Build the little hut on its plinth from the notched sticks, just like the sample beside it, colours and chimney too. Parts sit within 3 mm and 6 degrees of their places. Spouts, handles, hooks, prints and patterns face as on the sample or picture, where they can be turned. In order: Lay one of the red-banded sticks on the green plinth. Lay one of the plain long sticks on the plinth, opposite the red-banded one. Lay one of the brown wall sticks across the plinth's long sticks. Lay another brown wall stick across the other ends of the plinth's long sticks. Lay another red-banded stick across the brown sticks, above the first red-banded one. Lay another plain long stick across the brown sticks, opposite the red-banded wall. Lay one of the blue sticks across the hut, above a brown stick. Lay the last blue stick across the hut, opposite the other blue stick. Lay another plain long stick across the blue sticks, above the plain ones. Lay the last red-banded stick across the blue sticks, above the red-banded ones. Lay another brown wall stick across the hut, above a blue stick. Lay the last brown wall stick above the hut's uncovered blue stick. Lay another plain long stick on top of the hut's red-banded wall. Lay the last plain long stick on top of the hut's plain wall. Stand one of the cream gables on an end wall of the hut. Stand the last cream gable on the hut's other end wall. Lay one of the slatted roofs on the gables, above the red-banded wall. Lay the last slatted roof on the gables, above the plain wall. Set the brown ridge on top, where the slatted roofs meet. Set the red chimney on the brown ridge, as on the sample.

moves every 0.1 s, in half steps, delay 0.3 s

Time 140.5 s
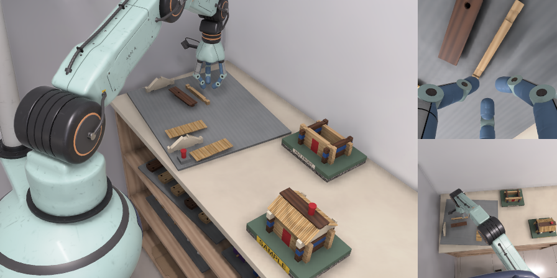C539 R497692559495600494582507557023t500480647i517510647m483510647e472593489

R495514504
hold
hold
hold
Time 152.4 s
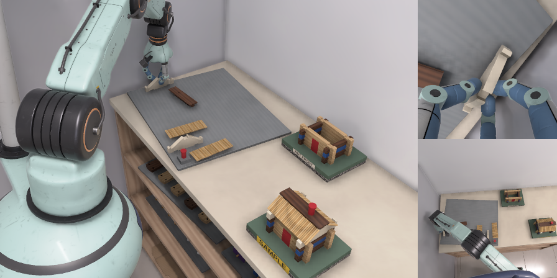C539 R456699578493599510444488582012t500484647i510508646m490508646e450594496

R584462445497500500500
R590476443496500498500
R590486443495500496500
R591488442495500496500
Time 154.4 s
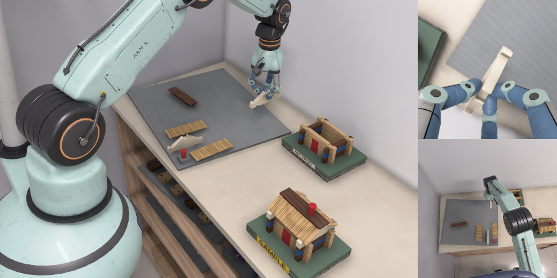C539 R543678522501600498445502584008t500484647i507507644m493507644e490576466

R580502447
R566512455498500497500
R543518470
R520518487
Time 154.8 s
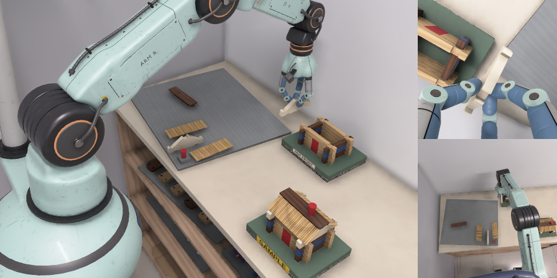C539 R563676509502600495445505583008t500484647i507507644m493507644e499582461

R508512497
hold
R500502500
hold
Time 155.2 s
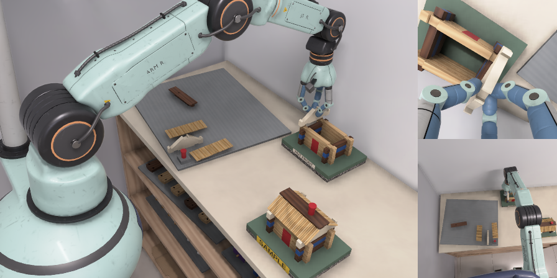C539 R573680503503600494445506583008t500484647i507507644m493507644e505588458

hold
hold
R500500500497502500500
R502504499496502498500
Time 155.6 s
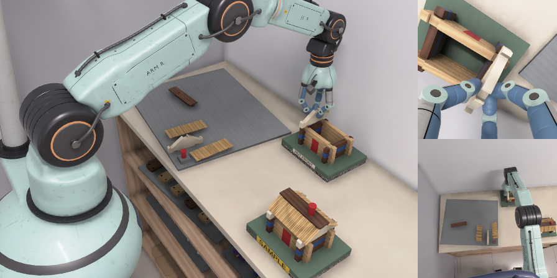C539 R573680502503600494445507583008t500484647i507507644m493507644e505589458

R502510499496502498500
R500512500
R500510500
R500508500
hold
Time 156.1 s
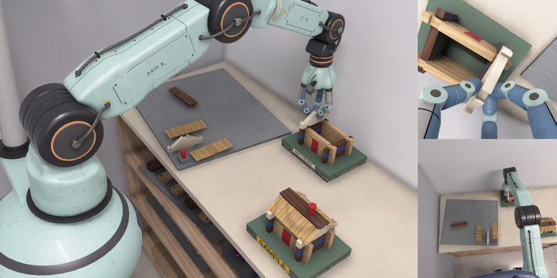C539 R574681502504600492446509584008t500484647i507507644m493507644e505590459

hold
hold
R500502500t500511495i494493496m505494496
Rt500505497i501497499m499497499
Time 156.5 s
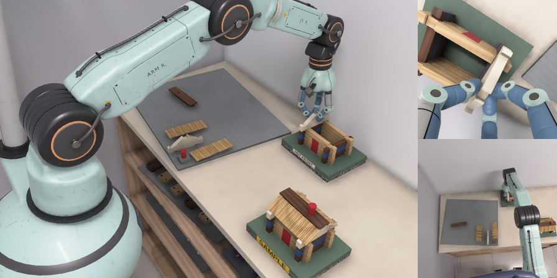C539 R574683502504600492446509584008t500484647i507507644m493507644e505591459

R500502500t500498499i508501501m492501502
R498500501t500496500i510502502m490502503
Rt500496500i511502503m489502503
Ri508502502m492502502
Rt500499500i503501501m497501501
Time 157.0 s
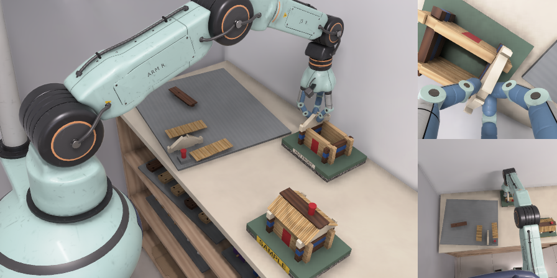C539 R574684502504600492446509584013t500482647i510508645m490508645e505591459

Rm500501500
Rt500501500i499500500
hold
R500498500
R500478500
R494458499
R472446499
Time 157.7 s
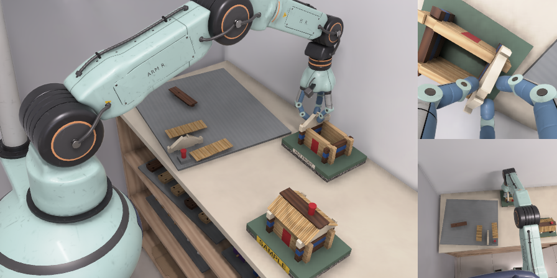C539 R573683502504600492446509584025t500480647i518510647m482510647e505591459

R443450498
R418468497500502500500
R402494496
R400510497501502502500
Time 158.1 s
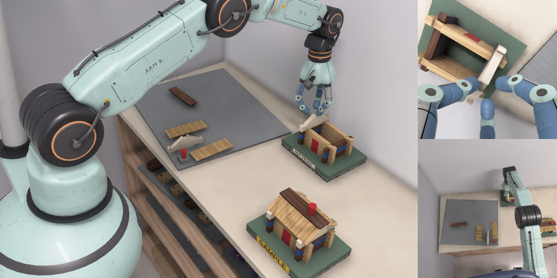C539 R571676502504600492446509584024t500480647i518510647m482510647e503584458

R400516497501504502500
R399518496500504503500
R398518497500504503500
R399518496
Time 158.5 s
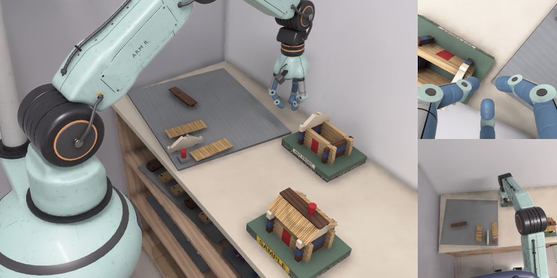C539 R552673501505600492447509585024t500480647i518510647m482510647e492567457

R399520496501502502500
R402518496501504502500
R400518497
R402518496501504502500
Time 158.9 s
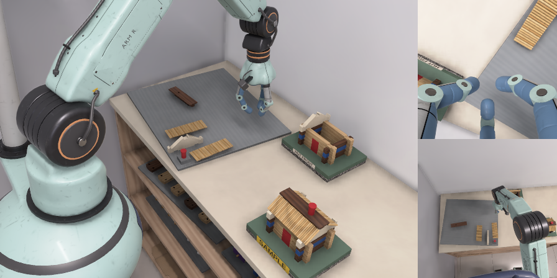C539 R529677500504600492450509586024t500480647i518510647m482510647e482558456

R399520496
R399522496501502502500
R405524496500502503500
R413530498500502503500
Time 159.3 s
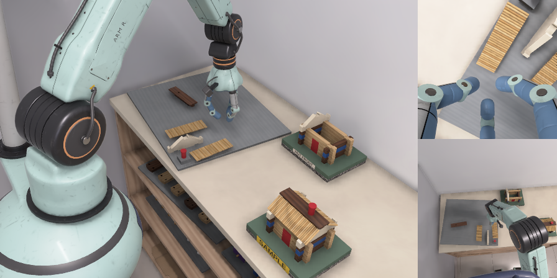C539 R508681498504600493452508587024t500480647i518510647m482510647e473552457

R430532497501502502500
R458528497
R480522500
R493514500
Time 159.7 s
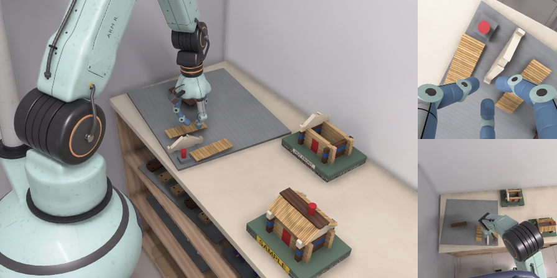C539 R487686497503600493453508588024t500480647i518510647m482510647e466550460

hold
hold
hold
R502510499
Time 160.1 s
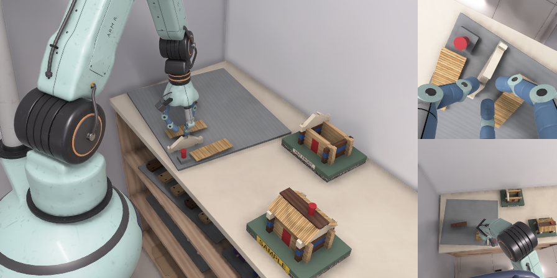C539 R481691497503600494454507588024t500480647i518510647m482510647e464552463

R502522499
R500532500
R500534500
R500522500
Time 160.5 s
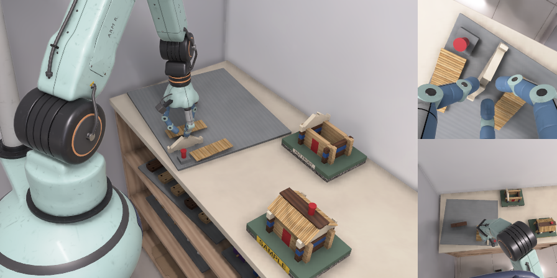C539 R481693496503600494454507588024t500480647i518510647m482510647e465553463

R500508500
hold
hold
R500502500t500505500i495497500m505497500
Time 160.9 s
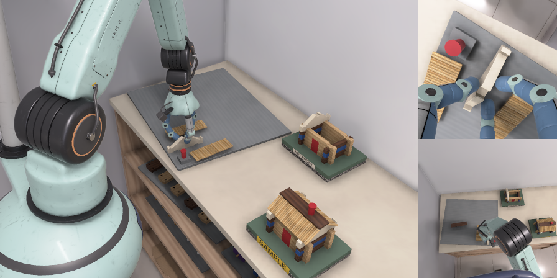C539 R481698497503600494454507588024t500480647i518510647m482510647e467557467

R500504500
R500504500t500505500i495497500m505497500
R500504500t500500499i495497499
Rt500505497i494496497m505496497
Rt500510495i491493494m509494494
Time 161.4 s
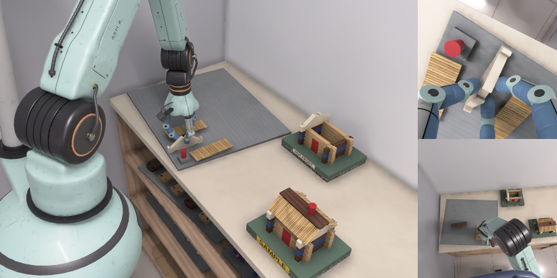C539 R481699496503600494454507588019t500483647i515509647m485509647e467557467

Rt500514494i489492492m512492492
R500494500t500512495i489492493m511492493
R502476499
R509458496
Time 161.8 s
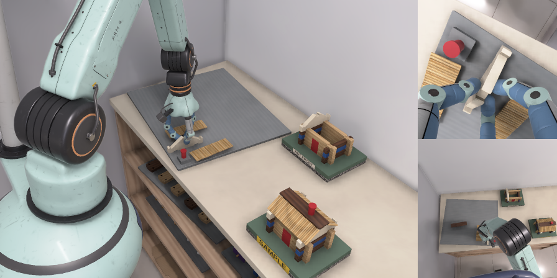C539 R481699496503600494454507588012t500483646i510507646m489508646e467557467

R539446488
R568444481498498501500
R588454474
R596466471500498500500
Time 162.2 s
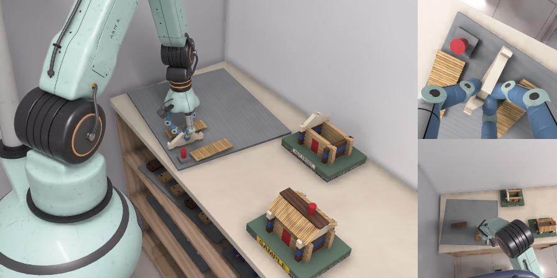C539 R482695496503600494454507588008t500484647i507507644m493507644e466554464

R600474470
R600478473499496498500
R602480473
R602480476499498498500
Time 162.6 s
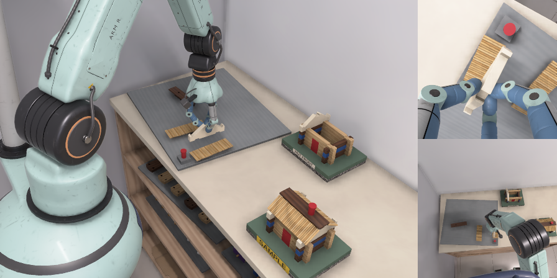C539 R499685491502600494452506588008t500484647i507507644m493507644e471550455

R600482480499498498500
R602482483499496498500
R602482486
R604482489499498498500
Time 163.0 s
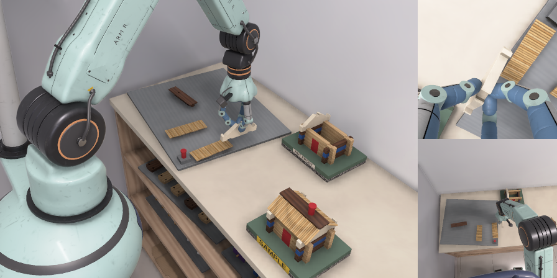C539 R521680486502600494451507587008t500484647i507507644m493507644e479552450

R604484492499498498500
R602484493499496498500
R602484496500496497500
R604486495
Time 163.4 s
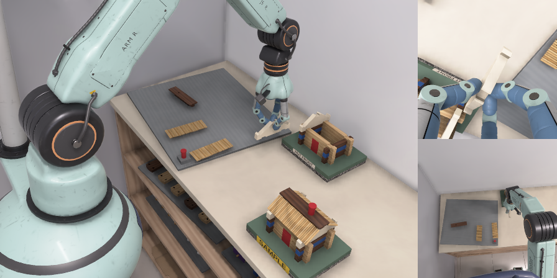C539 R543676483502600493449507586008t500484647i507507644m493507644e489558448

R604494495499498498500
R601504494
R585522496500498497500
R565536496
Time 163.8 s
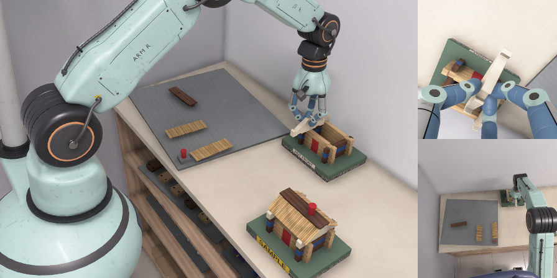C539 R566673483503600493447507584008t500484647i507507644m493507644e499568448

R536536501
R516528501
R503514500
hold
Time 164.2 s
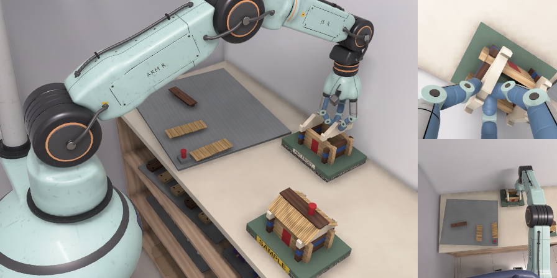C539 R584677482503600493446508584008t500484647i507507644m493507644e510586448

hold
R500500500
R500504500499500498500
R500508500498500497500
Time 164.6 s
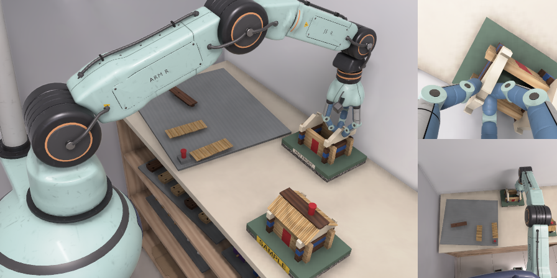C539 R586681482504600493446508584008t500484647i507507644m493507644e511590448

R500508500
R501508502
R500508500
R500508500
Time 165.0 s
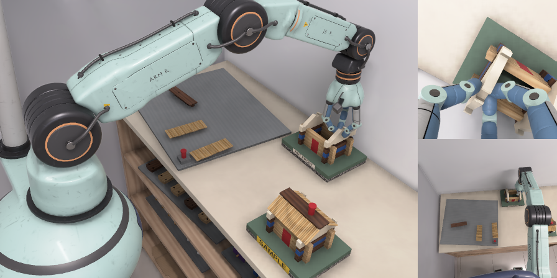C539 R587681482505600492446509584008t500484647i507507644m493507644e511590449

hold
R500502500498502501500
hold
R500500500500500500500
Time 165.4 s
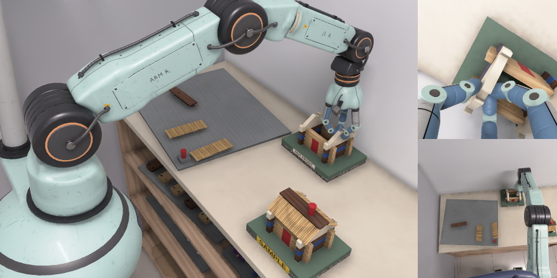C539 R587683482505600492446510584008t500484647i507507644m493507644e511590449

hold
hold
R500502500i493493495m506493496
Rt500508496i497495497m502495498
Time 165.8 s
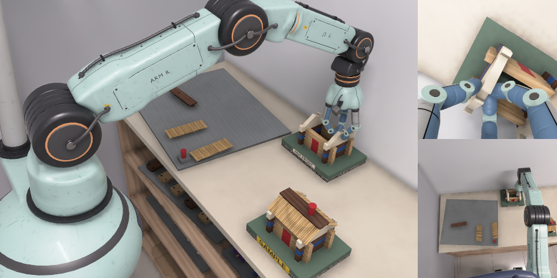C539 R587683482505600491446510584008t500484647i507507644m493507644e511591449

Rt500501499i505499501m495499501
R500502503t500497500i510502503m490502503
Rt500496500i511503503m489503503
Ri510503502m490503502
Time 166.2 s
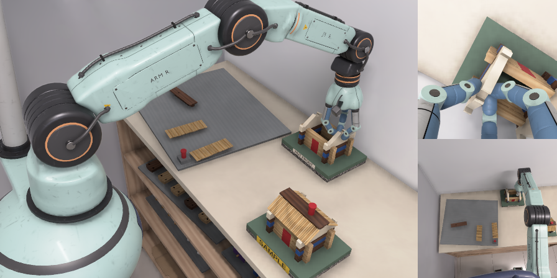C539 R587684482505600491446510584008t500484647i507507644m493507644e511591449

Ri505502501m495502501
Ri501500500m499500500
hold
hold
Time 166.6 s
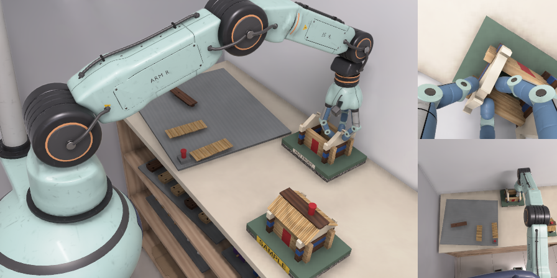C539 R587684482505600491446510584024t500480647i518510647m482510647e511591449

R500478500t500488500i510506500m490506500
R496456501t500476500i520512500m480512500
R470444507t500466500i530517500m471517500
R441448514t500463500i534520500m466520500
R417466522500502500500t500461499i535520499m465520499
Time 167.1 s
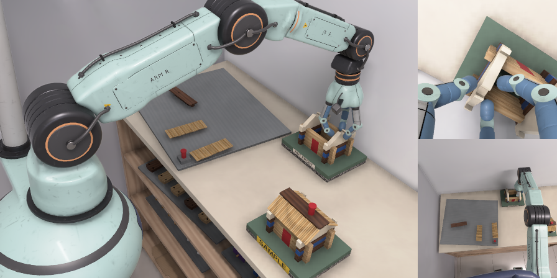C539 R587681482505600491446510584035t500474647i522512647m478512647e511591449

R402492526497502500500t500471499i526515499m473516499
R396508528497502500500t500485499
R398514527498504501500t500495499
R399516526498504501500t500499500
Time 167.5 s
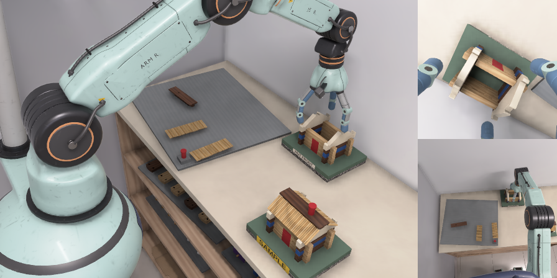C539 R573672485506599491447510584126t500427647i561535648m439535648e504576449

R399516526497504500500
R398516527
R402516526498502501500
R399518526498504501500
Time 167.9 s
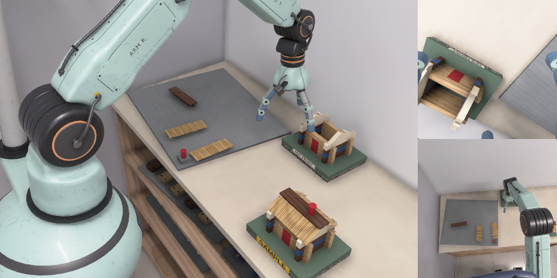C539 R550675491506599489449512585142t500418646i571541647m428541647e492564452

R399516526497504500500
R399516526497504500500
R400516527
R399518526498502501500
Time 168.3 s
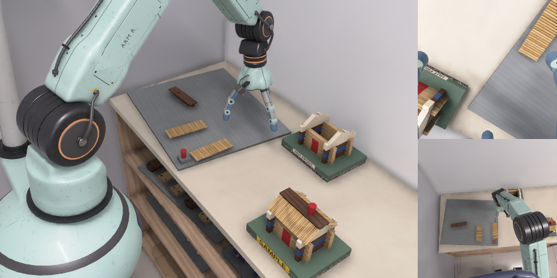C539 R528679496507599488452514586142t500417646i571541647m428541647e483558456

R401518524498504501500
R404526525498504501500
R408536524498502501500
R424548519498502501500
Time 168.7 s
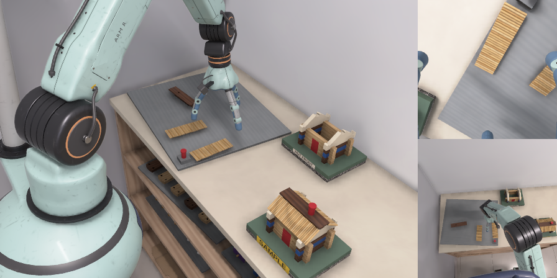C539 R506682501507599486454516587142t500417646i571541647m428541647e473555461

R445554514
R470546507
R490532503
R498516501
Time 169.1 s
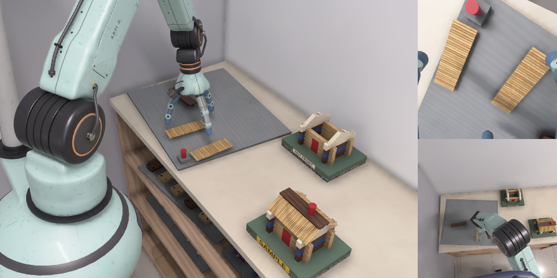C539 R488691505507598484456518588142t500417646i571541647m429541647e466557468

hold
hold
R502508499
R501518502
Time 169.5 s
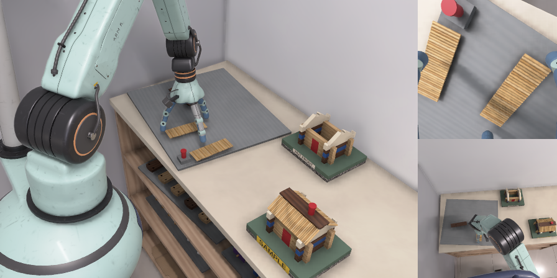C539 R485697506507599484456517588142t500417646i571541647m429541647e466561472

R501524502
R500526500
R500520500
R500512500
R500506500
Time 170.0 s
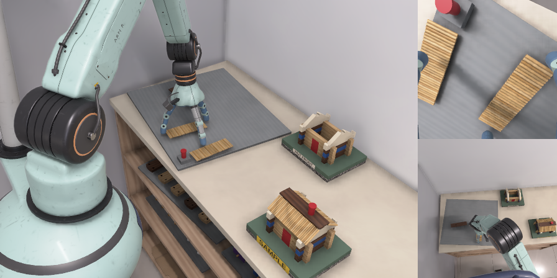C539 R485700506507599484455517588142t500417646i571541647m429541647e467564474

R500502500
R500502500499498498500m501499500
hold
hold
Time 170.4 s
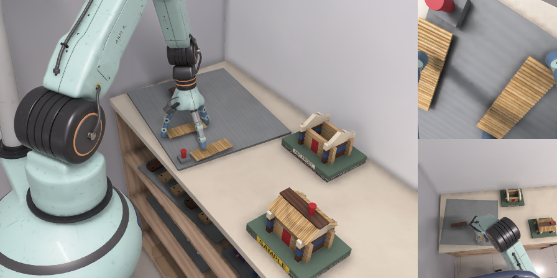C539 R485703506507599485456517588142t500417646i571541647m428541647e467566475

Rt500506500i496498500m505497500
hold
Rt500505500i495497500
Rt500502501i495497502m505497502
Rt500509503i485492505m515492505
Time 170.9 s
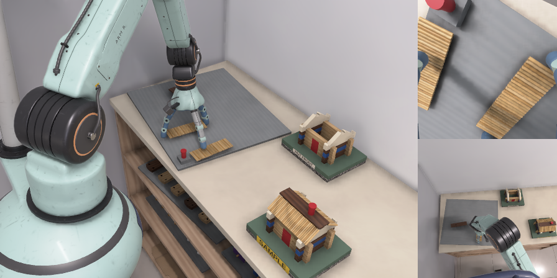C539 R485703506507599484455517588142t500419647i571541647m429541646e467566475

Rt500516504i475486506m525486506
Rt500518503i471484506m529484505
Rt500513502i471485505m529486504
Rt500506500i473488504m527489503
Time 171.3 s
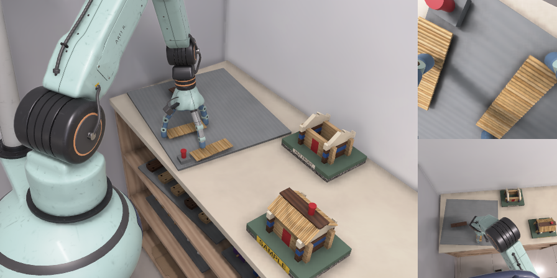C539 R485703506507599485455517588139t500425648i569540646m432538646e467566475

Rt500499500i476491504m524493503
Rt500481495i499504498m500508498
Rt500481496i498507498m500510498
Ri498506498m500510498
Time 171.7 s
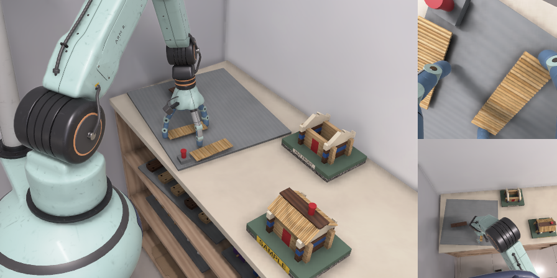C539 R485703506507599485455517588121t500443651i568533648m434531648e467565475

Ri496505500m501507499
Ri495504501m503505500
hold
Ri494502501m504501501
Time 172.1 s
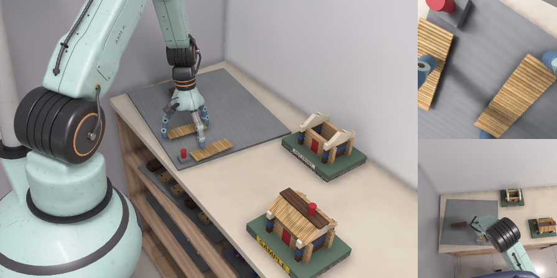C539 R485703506508599485455517588138t500426647i569537645m432538646e467566475

R502490499m505499501
R504468499i494500502m505498502
R520448493502506499500i494499502m506497502
R550442483503518498500i493498502m506497502
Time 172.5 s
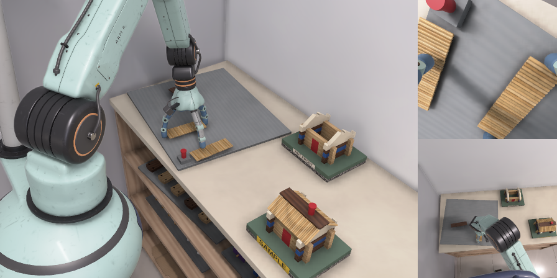C539 R485703506507598484455517587141t500424647i568540645m431542645e467566475

R570450477506528498500i493497502m507497502
R570464477508532497500m508496503
R564476479508536494500i493497503
R560482480506536495500i492497503m509496503
